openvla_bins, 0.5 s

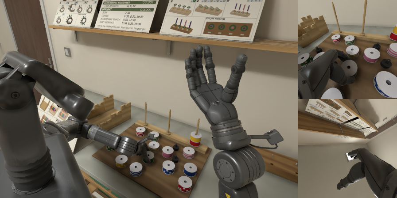R 145 -89 359, -8 -91 -42, -27 -38 88, 96, tips 15 -12 123, 21 106 124, 4 106 125, -13 107 122, -28 104 102. L -6 294 908, 44 77 45, 15 43 -89, 56, tips 15 -10 125, 23 -81 126, 6 -80 125, -10 -40 66, -21 -39 60. Base. Camera 692, 2 -90 -43

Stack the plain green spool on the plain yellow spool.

128 128 128 128 128 128 255 128 128 128 128 128 128 128 128 128 128 128 128 128 128 128 129 110 120 128 130 129 99 129 117 126 127 135 128 128 134 127 128 128 124 129 128 125 128 128 128
